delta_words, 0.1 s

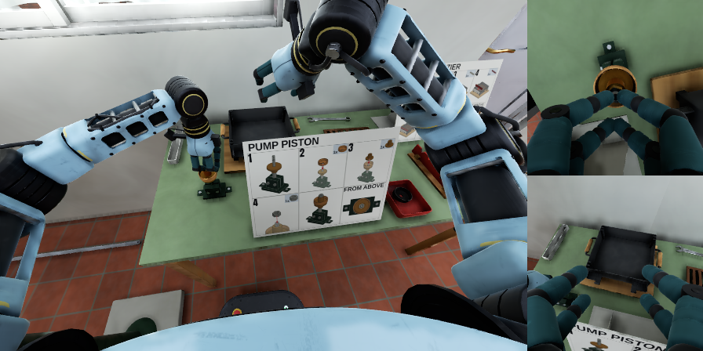R 32 208 403, -26 69 67, 93 0 36, 57, tips 19 -37 131, 19 37 131, -19 37 131, -19 -37 131. L -161 429 359, -1 100 0, 11 0 99, 2, tips 20 10 128, 19 -9 128, -19 -6 131, -19 4 131. Base. Camera 1378, 0 80 60, 100 0 0

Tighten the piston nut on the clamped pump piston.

R away 1 tipaway 0 open 1t500500500i500500500m500500500r500499500 L left 1 down 7 near 4 tipnear 1 cw 12 close 2t499491496i500514493m500522487r500477486 B500500500
